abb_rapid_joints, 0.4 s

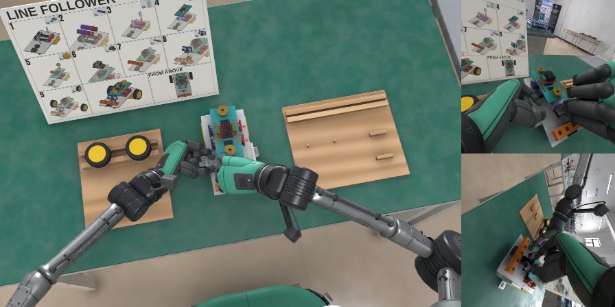R joints 36 32 -48 120 39 -65 -40, 458 0 118, 58 -5 -81, 3 100 -4, 3, tips 15 34 124, 16 59 125, 6 43 74, -10 40 65, -22 39 59. L joints 61 55 -83 105 68 -17 60, 493 47 77, -9 -75 -66, -99 12 0, 4, tips 16 -33 124, 16 -60 125, 6 -44 74, -10 -40 66, -21 -39 59. Torso joints 292. Base. Camera 171 58 1136, 30 -5 -95, -18 -98 0
T_ROB_R: MoveAbsJ [36.4,32.1,-48.2,120.2,39.0,-65.2,-39.8], vmax, fine, tool0;
T_ROB_R: g_MoveTo 2.7;
T_ROB_R: Set_thumb [15.2,33.6,123.6];
T_ROB_R: Set_index [15.9,59.2,124.5];
T_ROB_R: Set_middle [6.0,43.5,73.8];
T_ROB_R: Set_ring [-10.1,39.7,65.4];
T_ROB_R: Set_little [-21.5,39.1,59.4];
T_ROB_L: MoveAbsJ [60.7,55.1,-82.9,104.6,67.7,-16.8,60.1], vmax, fine, tool0;
T_ROB_L: g_MoveTo 3.5;
T_ROB_L: Set_thumb [16.0,-33.4,124.5];
T_ROB_L: Set_index [15.5,-60.2,125.4];
T_ROB_L: Set_middle [6.4,-43.7,74.1];
T_ROB_L: Set_ring [-9.8,-40.2,65.8];
T_ROB_L: Set_little [-21.3,-39.3,59.5];
Set_torso [291.9];
Set_base [0.0,0.0,0.0];

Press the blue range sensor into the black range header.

T_ROB_R: MoveAbsJ [36.3,32.1,-48.3,119.8,38.9,-64.8,-40.1], vmax, fine, tool0;
T_ROB_R: g_MoveTo 0.0;
T_ROB_R: Set_thumb [15.8,39.4,122.3];
T_ROB_R: Set_index [16.9,53.7,123.0];
T_ROB_R: Set_middle [6.2,43.5,70.4];
T_ROB_R: Set_ring [-10.0,40.2,62.9];
T_ROB_R: Set_little [-21.0,39.2,56.3];
T_ROB_L: MoveAbsJ [60.2,54.7,-83.1,104.0,66.9,-16.8,60.2], vmax, fine, tool0;
T_ROB_L: g_MoveTo 6.5;
T_ROB_L: Set_thumb [8.0,-30.6,124.5];
T_ROB_L: Set_index [14.8,-61.5,126.2];
T_ROB_L: Set_middle [6.4,-43.6,74.1];
T_ROB_L: Set_ring [-9.9,-40.3,66.5];
T_ROB_L: Set_little [-20.8,-39.1,59.5];
Set_base [-0.1,0.0,0.0];
